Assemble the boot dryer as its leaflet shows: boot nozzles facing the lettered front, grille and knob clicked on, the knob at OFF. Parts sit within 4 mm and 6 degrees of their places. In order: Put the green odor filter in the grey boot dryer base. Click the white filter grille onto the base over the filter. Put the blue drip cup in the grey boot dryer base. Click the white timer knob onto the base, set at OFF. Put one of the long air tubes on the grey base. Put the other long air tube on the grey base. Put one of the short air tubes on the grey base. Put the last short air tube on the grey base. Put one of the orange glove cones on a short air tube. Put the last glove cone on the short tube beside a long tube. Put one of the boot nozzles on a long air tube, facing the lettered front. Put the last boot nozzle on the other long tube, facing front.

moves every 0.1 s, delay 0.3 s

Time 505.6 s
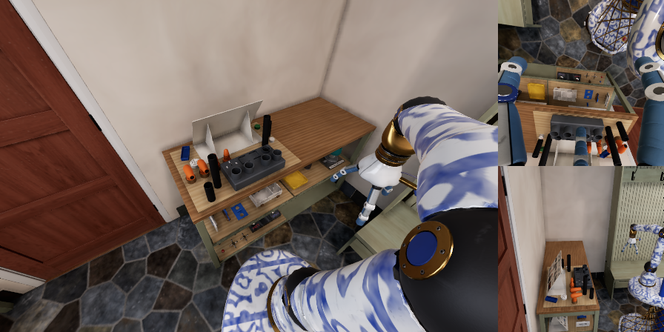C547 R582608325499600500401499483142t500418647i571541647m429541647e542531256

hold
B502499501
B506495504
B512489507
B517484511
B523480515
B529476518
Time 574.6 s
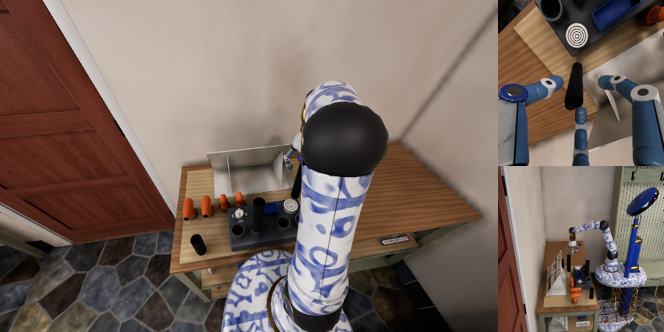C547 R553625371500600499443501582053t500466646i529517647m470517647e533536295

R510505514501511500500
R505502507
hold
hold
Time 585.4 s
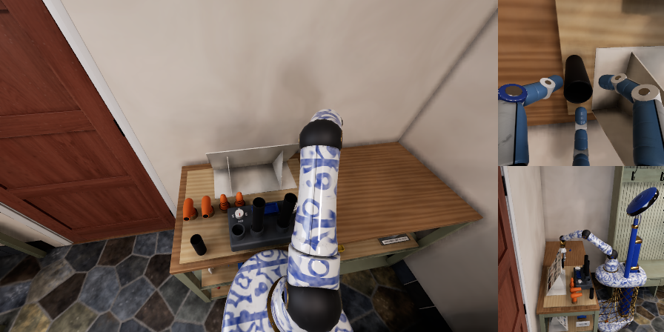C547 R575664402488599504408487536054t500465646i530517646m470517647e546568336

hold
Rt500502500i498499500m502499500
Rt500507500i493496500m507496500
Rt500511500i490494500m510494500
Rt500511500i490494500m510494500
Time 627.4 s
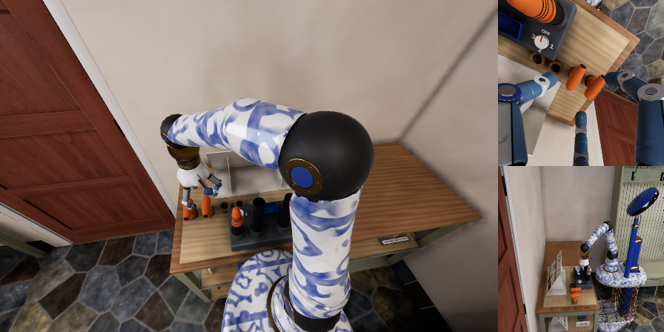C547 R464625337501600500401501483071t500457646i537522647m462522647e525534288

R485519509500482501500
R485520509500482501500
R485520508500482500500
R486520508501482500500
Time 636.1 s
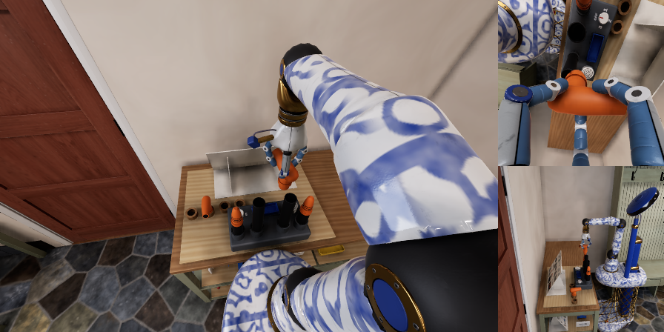C547 R528591337500600500516500599041t500473645i521513645m471516646e536531256

R505512499500510499500
R502507500500506499500
hold
hold
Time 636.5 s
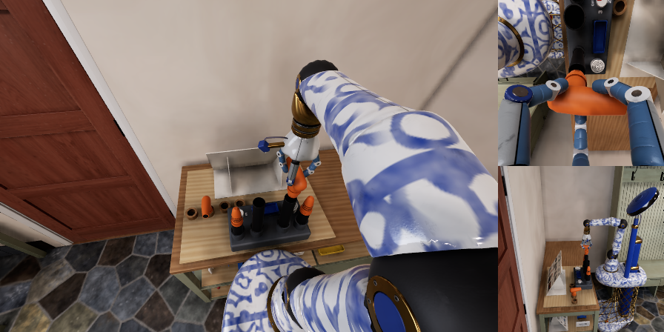C547 R535597334500600500538500592041t500473645i521513645m471516646e535532253

hold
R498501501500498501500
R497503501499497501500
R497504501
R498504501499498500500
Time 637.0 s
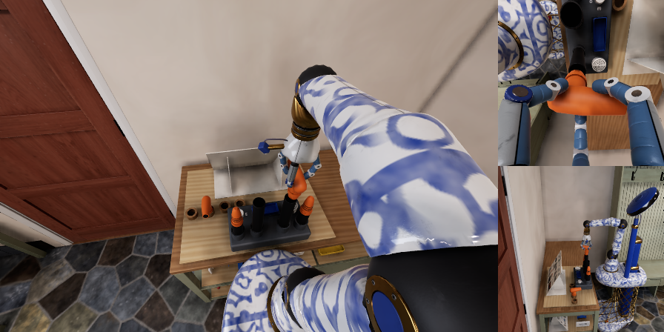C547 R535598334500600500542500591041t500473645i521513645m471516646e535532253

R499504500
R500506500
R500509500
R500512500
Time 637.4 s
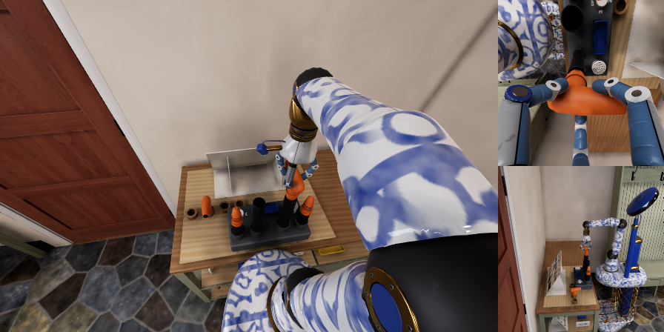C547 R534600335500600498538502592041t500473645i521513645m471516646e535531254

R500514500
R500514500
R500508500
hold
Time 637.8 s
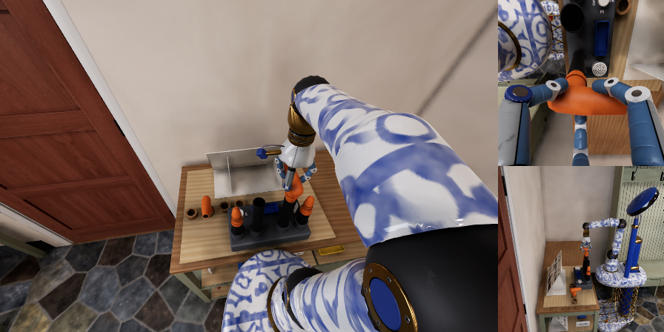C547 R534604335500600498538502592041t500473645i521513645m471516646e535531255

hold
hold
Rt500503499i498501500m508493497
R500499500t500499500i499500500m501500500
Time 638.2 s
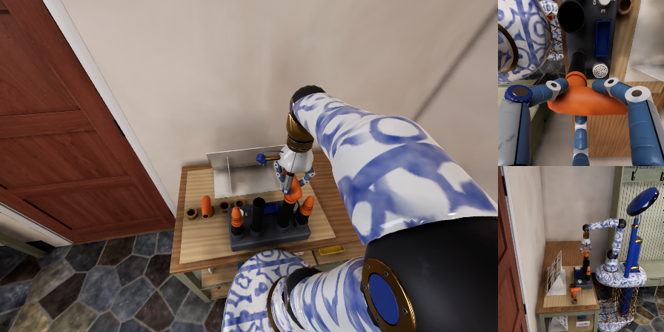C547 R534608335500600498538502592041t500473645i521513645m471517646e535531256

Ri501501500m499500500
Rt500499500i502501500m499501500
Rt500498500i502502500m499500500
Rt500497500i503502500m498501500
Rt500489501i510506501m493504500
Rt500488501i512506501m492505500
Ri511505501m494503500
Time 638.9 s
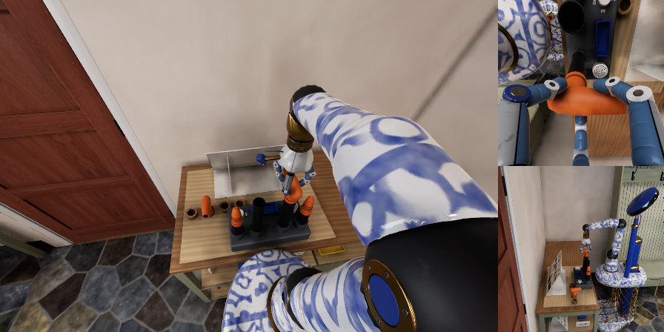C547 R534608335500600498538502592046t500471645i523514645m469518647e535531255

Rm499501500
R500498500m501499500
R500486500i502501500
R499474501
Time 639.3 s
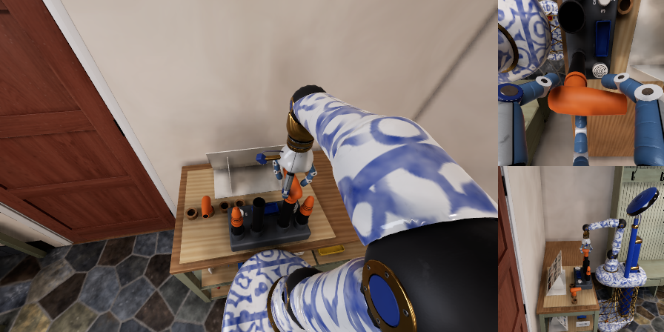C547 R534608335500600498538502592068t500459646i535520646m462522647e535531255

R491471503
R479475507500501500500
R465487512500503500500
R455501515500506501500
